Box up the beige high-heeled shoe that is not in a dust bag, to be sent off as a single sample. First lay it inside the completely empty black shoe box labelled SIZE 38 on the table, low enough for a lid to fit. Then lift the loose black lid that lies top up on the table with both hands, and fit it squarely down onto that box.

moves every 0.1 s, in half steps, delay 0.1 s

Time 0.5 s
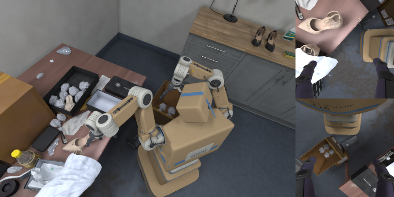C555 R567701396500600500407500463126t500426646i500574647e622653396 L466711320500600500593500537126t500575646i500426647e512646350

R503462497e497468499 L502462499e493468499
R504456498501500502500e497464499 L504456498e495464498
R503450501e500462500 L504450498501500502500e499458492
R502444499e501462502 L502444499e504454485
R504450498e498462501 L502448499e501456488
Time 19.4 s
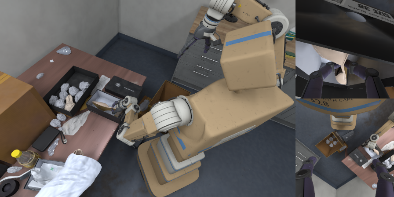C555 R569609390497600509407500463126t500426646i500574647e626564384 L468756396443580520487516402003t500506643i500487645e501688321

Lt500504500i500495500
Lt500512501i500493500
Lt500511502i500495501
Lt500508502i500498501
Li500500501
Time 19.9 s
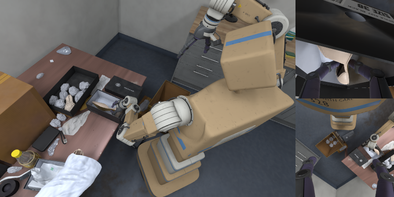C555 R569609390497600509407500463126t500426646i500574647e626564384 L468756396443580520487516402022t500519645i500480646e501688321

hold
Lt500501500
hold
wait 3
L501496497
hold
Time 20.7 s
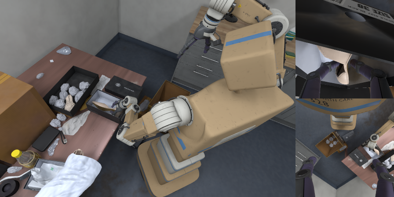C555 R569609390497600509407500463126t500426646i500574647e626564384 L468756396443580520487516402024t500520646i500480646e501688321

hold
hold
R499510512484506503500t500505500i500495500 L517458494
R491522524468512508500 L532418488
R488528532462516508500t500504500i500496500 L528398490
R490526531461516506500t500504500i500496500 L517400494500502500500t500507500i500493500
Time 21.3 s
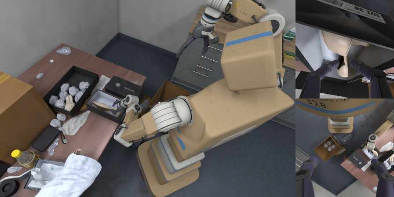C555 R567612393494600494405492469122t500430646i500569647e626568394 L472745394443580521487516402024t500520646i500480646e493684319

R490526526463516506500i500496500 L511414504501510506500t500519500i500481500
R490528526463518506500t500503500i500496500 L509430511500520511500t500529500i500471500
R488528527463518506500t500503500i500496500 L510450517500526515500t500534500i500464500
R488528527462518504500i500496500 L512468521500530515500t500535500i500462500
R489528529460520505500t500503500i500496500 L512474523501532517500t500524500
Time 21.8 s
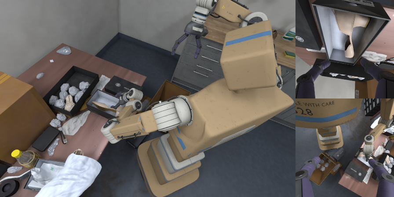C555 R563619400486591462402481489110t500436646i500563647e627580411 L474727397441575530470515406094t500556647i500446648e481673320

R489530529460520505500t500503500i500497500 L514474522501532517500t500511500
R491530528461520502500t500503500i500497500 L514474522500532515500t500504499
R490530526461522502500t500503500i500496500 L513474520500534515500
R488530527461522502500t500503500 L515474519498534516500t500501500
R488530527462522499500t500503500i500496500 L515476519498532516500
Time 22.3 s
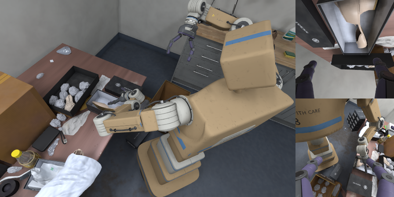C555 R558627408474572435403480516100t500441647i500557647e629597423 L476721404442566548442508419126t500575646i500426647e473662325

R489532529460522498500t500501500i500496500 L514478518498532516500t500499500
R488532527460524498500t500497500i500496500 L513478518498532516500
R488532527462524497500i500496500 L514478516498532516500
R490532526462524497500i500496500e513564518 L514478516498532516500
R490534526461524496500i500496500e513564514 L514478516497532517500
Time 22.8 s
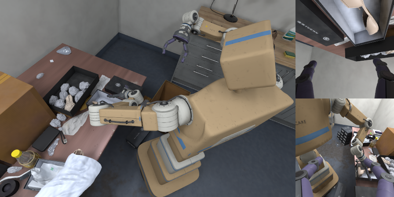C555 R554636415461546420409493540095t500440647i500552647e632615430 L479715410449558563420497440126t500574646i500426647e468652330

R488534527461526496500i500496500e509568509 L514478516497532517500
R488532527462526493500i500496500 L513478514497532517500
R488532527462526493500i500496500 L510478513497532517500e490476491
R489532525462526493500i500496500 L511478515496532515500e490472491
R488534527459526492500i500496500 L511478515496532515500
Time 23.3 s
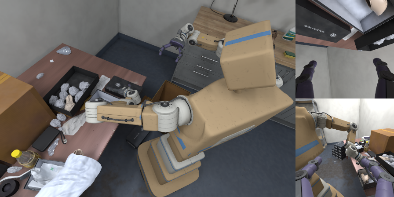C555 R549645424444518419421516559090t500439647i500546647e635631432 L481710416461554575408481466126t500574646i500426647e466645328

R488532527460528489500i500495500 L513480514496532515500
R487534525460528489500i500495500 L510480513493532514500
R487532525460526489500i500495500 L510478513493532514500
R488532527461526487500i500495500 L509478511492532512500
R487534525460528485500i500495500 L511478510490532513500
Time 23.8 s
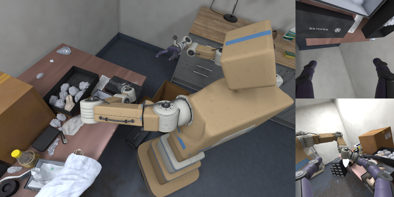C555 R544654432426497432439547564084t500439647i500539647e638644431 L484705420477554581406467495126t500574646i500426647e463639324

R485532526460528485500i500495500 L511476510488532512500
R486534528460528485500i500495500 L513474510485532511500
R486534528461528482500i500495500 L511472506483532510500
R486532528461528480500i500494500 L512468503477528508500
R486532528461528480500i500494500 L513464501473524503500
